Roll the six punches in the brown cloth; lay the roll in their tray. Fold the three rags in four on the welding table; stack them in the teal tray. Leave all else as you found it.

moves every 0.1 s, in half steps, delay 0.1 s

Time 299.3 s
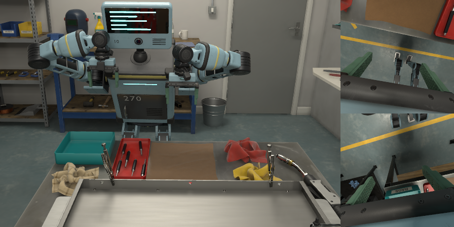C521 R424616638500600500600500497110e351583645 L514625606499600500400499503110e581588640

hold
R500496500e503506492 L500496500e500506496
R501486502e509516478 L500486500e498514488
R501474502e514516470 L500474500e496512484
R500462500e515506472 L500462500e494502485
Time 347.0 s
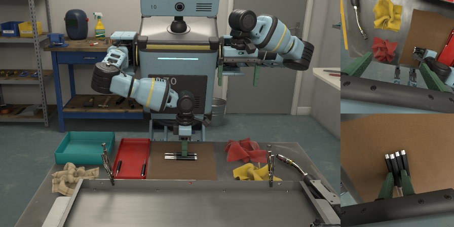C521 R515659557500600500496500400019e442585562 L559585541500600500400500503110e621564573

R500474500
R500468500
R500470500
R499480498
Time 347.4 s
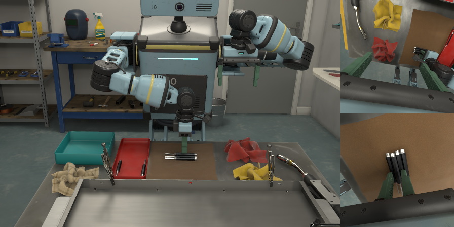C521 R515655557500600500496500400019e441582561 L559585541500600500400500503110e621564573

R496490497500498500500
R491498496501494502500
R487498493501490502500
R481498490500486500500
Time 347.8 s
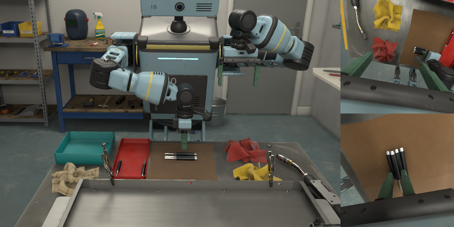C521 R514652556500600500499500400019e440580562 L559585541500600500400500503110e621564573

R477498487500484500500
R474498484500480500500
R469500484500476500500
R466500482500474500500
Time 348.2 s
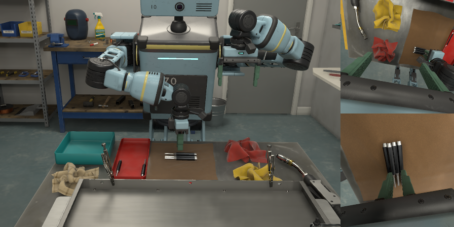C521 R510652554500600500511500401019e436580562 L559585541500600500400500503110e621564573

R462498479500472500500
R459498478500470500500
R458500479500468500500
R456500476500466500500
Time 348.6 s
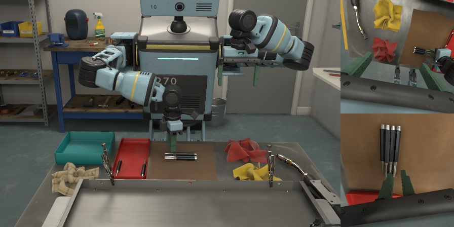C521 R502651550500600500531500405019e429579563 L559585541500600500400500503110e621564573

R453498475500466500500
R451498476501464502500
R451500476501462502500
R451500476500462500500
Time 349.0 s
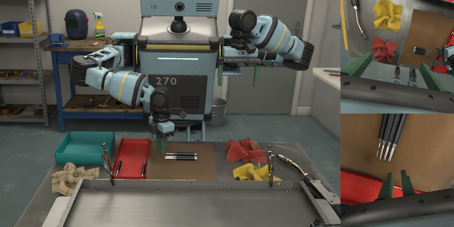C521 R492651545500600500555500416019e421579566 L559585541500600500400500503110e621564573

R450500477500462500500
R450500477500462500500
R451500478500462500500
R451500478500462500500
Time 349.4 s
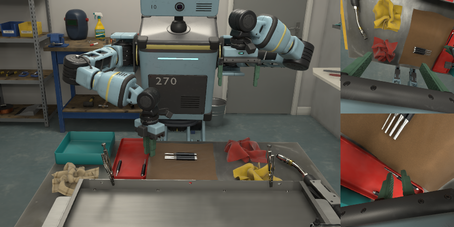C521 R481651540500600500576500435019e413579569 L559585541500600500400500503110e621564573

R451500480501464502500e472490515
R452500482501466502500
R455498483498466501500
R459500485498468501500
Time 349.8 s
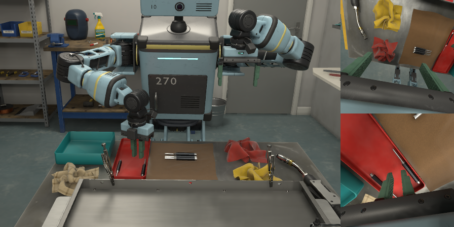C521 R471651535500600501591500458019e407578572 L559585541500600500400500503110e621564573

R460500487500470500500
R461500491500472500500
R465500493500474500500
R470504498501476502500
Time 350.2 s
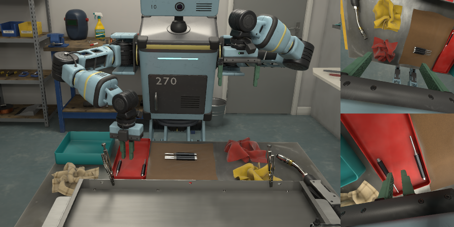C521 R462651533500600500598500480019e401578575 L559585541500600500400500503110e621564573

R472510499501478502500
R478522500500482500500
R484532499500488500500
R492532502
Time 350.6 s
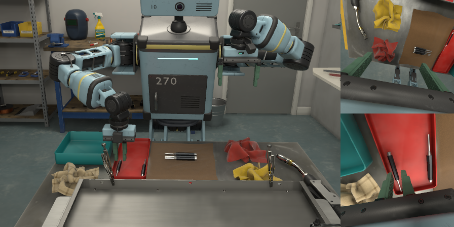C521 R456653532500600500600500497019e398579578 L559585541500600500400500503110e621564573

R498526501
R500520500
R500522500
R500526500
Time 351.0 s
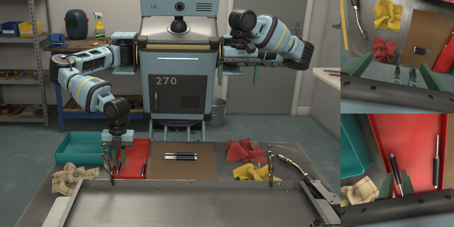C521 R455658533499600500600501499019e398581578 L559584542500600500400500503110e621564573

R501516497
hold
hold
hold
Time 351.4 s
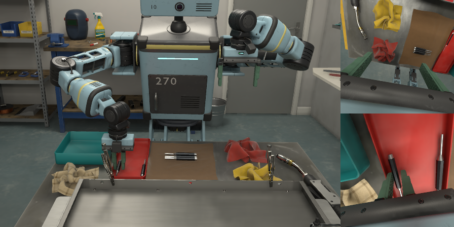C521 R455662532500600500600500499019e398583577 L559585541500600500400500503110e621564573

hold
R500500500500500500481
hold
hold
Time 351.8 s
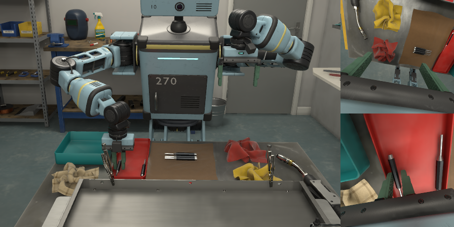C521 R455662533500600500600500499012e398583578 L559585541500600500400500503110e621564573

hold
hold
hold
R500482500
R500464500
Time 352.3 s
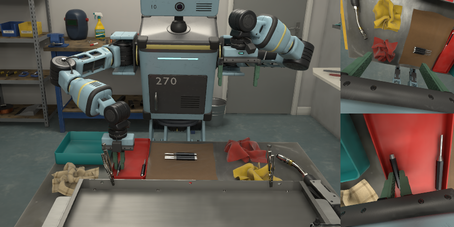C521 R455661533500600500600500499012e398583578 L559585541500600500400500503110e621564573

R502456499500502500500
R503460501500504500500e498474501
R504472500500504500500
R507486501500506500500
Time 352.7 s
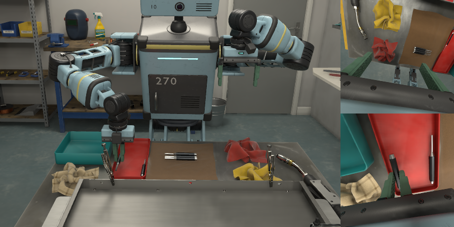C521 R455653533500600500600500497012e397579578 L559585541500600500400500503110e621564573

R511496503500510500500
R516496505500512500500
R521496510500516500500
R524498512500518500500
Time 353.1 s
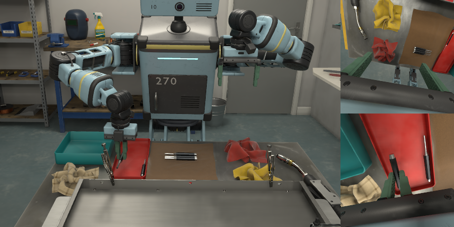C521 R458651533500600500599500489012e398578577 L559585541500600500400500503110e621564573

R530498514500522500500
R532498515500524500500
R536498517500528500500
R539498518499530498500
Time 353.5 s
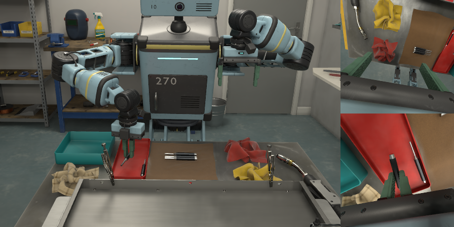C521 R465651536499600500596501473012e401578575 L559585541500600500400500503110e621564573

R541498519499530498500
R544498520500532500500
R547498521502534499500
R549498520502536499500e532496483
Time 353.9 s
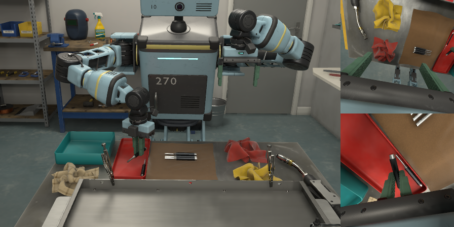C521 R474651541500600500587500451012e406578572 L559585541500600500400500503110e621564573

R549500522500536500500e534494483
R549498522499536498500
R549498522499536498500
R549496520500538500500
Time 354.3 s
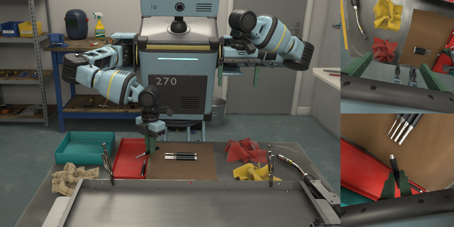C521 R484651545500600500570500429012e413578569 L559585541500600500400500503110e621565573

R549500522500538500500
R550500519500536500500
R548500518500536500500
R547500516500536500500
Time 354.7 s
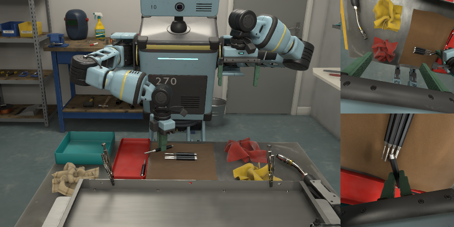C521 R495650549500600500548500412012e421578565 L559585541500600500400500503110e621564573

R544500515499534498500
R543498514499532498500
R540498511500530500500e537496492
R539500509500528500500e539496493
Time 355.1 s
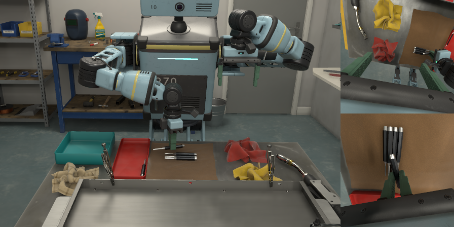C521 R505650552500600500525500403012e430580563 L559585541500600500400500503110e621564573

R535500507500526500500
R531500504500524500500
R530508500500522500500
R527518500500520500500
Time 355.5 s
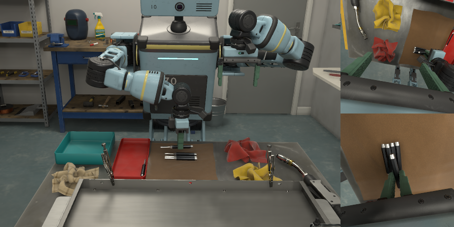C521 R512651553500600500505500400012e437579562 L559585541500600500400500503110e621564573

R518524500499514498500
R510524502499506498500
R503520501500502500500
R500516500
